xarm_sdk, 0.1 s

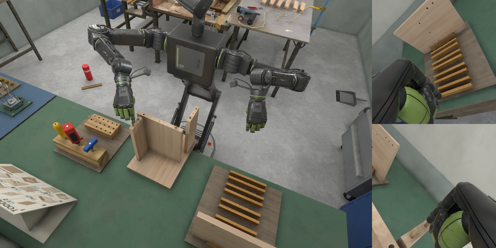R 562 -46 1116, 26 26 -93, 80 49 36, 0, tips 21 44 81, 17 49 125, 6 44 74, -10 40 67, -22 39 60. L 359 402 1091, -2 10 -100, -96 -26 0, 0, tips 21 -44 81, 18 -47 124, 6 -43 74, -9 -40 66, -22 -39 60. Base. Camera 990 356 1778, -60 -23 -77, -42 91 6
right.set_servo_cartesian([561.6, -46.4, 1115.6, 159.0, -4.6, 123.1])
right.set_gripper_position(0)
right.move_thumb(20.8, 43.8, 80.5)
right.move_index(17.1, 48.5, 124.6)
right.move_middle(6.1, 43.8, 74.2)
right.move_ring(-10.3, 40.2, 66.5)
right.move_little(-22.3, 38.9, 59.6)
left.set_servo_cartesian([359.1, 401.9, 1090.9, -179.9, 5.7, -74.7])
left.set_gripper_position(0)
left.move_thumb(21.3, -43.7, 80.8)
left.move_index(17.6, -47.5, 124.5)
left.move_middle(6.0, -43.5, 74.3)
left.move_ring(-9.5, -39.8, 66.2)
left.move_little(-22.2, -39.0, 60.0)
base.move(0.0, 0.0, 0.0)

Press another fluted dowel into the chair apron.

right.set_servo_cartesian([560.6, -46.9, 1088.4, 160.3, -4.7, 122.8])
right.move_thumb(21.5, 44.7, 81.0)
right.move_index(17.3, 48.2, 124.1)
right.move_middle(6.1, 43.9, 74.2)
right.move_ring(-10.4, 40.2, 66.5)
right.move_little(-21.9, 38.2, 60.3)
left.set_servo_cartesian([359.6, 401.8, 1090.6, -180.0, 5.7, -74.8])
left.move_thumb(21.3, -43.6, 80.8)
left.move_index(17.6, -47.5, 124.7)
left.move_middle(6.7, -43.6, 74.4)
left.move_ring(-9.4, -39.8, 66.2)
left.move_little(-21.9, -39.1, 60.1)
base.move(0.2, 0.1, 0.0)
